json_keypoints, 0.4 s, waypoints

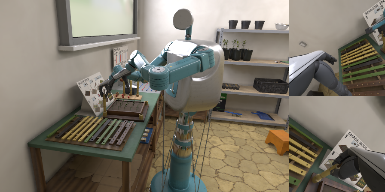R 550 -232 982, 4 -3 -100, 81 -58 5, 11, tips 15 37 125, 23 64 127, 4 62 126. L 469 57 1106, 0 0 -100, -100 0 0, 96, tips 15 12 123, 21 -106 124, 4 -106 125. Base. Camera 584 1203 1456, -22 -92 -32, -98 22 3
{"right": {"points": [545.1, -228.8, 1101.7, 537.1, -222.9, 981.1, 562.5, -241.0, 982.5], "thumb": [15.4, 36.5, 125.0], "index": [23.1, 63.8, 127.0], "middle": [3.8, 61.7, 126.4]}, "left": {"points": [469.3, 57.0, 1225.8, 411.3, 56.9, 1105.8, 527.3, 56.9, 1105.8], "thumb": [15.2, 12.0, 123.1], "index": [21.2, -105.7, 124.2], "middle": [4.1, -106.2, 125.3]}, "base": [0.0, 0.0, 0.000]}

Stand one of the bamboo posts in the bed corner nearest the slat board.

{"right": {"points": [545.0, -228.8, 1089.7, 541.6, -226.1, 969.3, 558.0, -237.7, 970.3], "thumb": [14.3, 48.2, 121.2], "index": [22.4, 58.6, 125.7], "middle": [4.4, 54.5, 123.6]}, "base": [-0.2, -0.1, 0.000]}
